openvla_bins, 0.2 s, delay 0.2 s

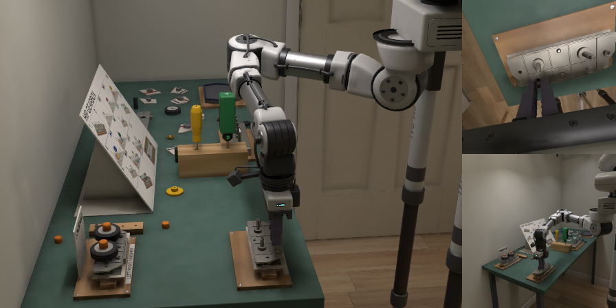R 93 172 1327, 2 91 41, -7 -41 91, 8. Base. Camera 781, -1 -91 -41

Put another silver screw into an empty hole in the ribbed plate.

128 131 129 128 128 128 0 128 128 128
